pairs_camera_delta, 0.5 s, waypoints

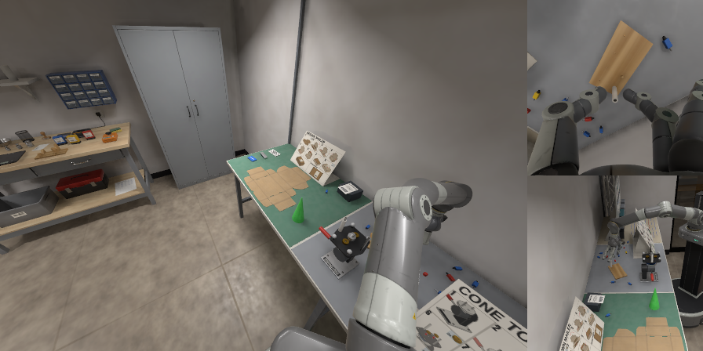R 687 278 826, 0 76 65, 14 -64 75, 26, tips 0 -26 176, 30 122 159, 0 23 178, -30 122 159. Base. Camera 904, 0 -79 -62

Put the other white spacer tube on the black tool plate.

position x=+65 y=+43 z=+29 rotation rx=+0.5 ry=+2.5 rz=+1.3 grip=-1 thumb thumb_x=+0 thumb_y=+0 thumb_z=+0 index index_x=+0 index_y=+2 index_z=-2 middle middle_x=+0 middle_y=+0 middle_z=+0 ring ring_x=+0 ring_y=+3 ring_z=-3 | base forward=+0 left=+0 turn_left=+0.0
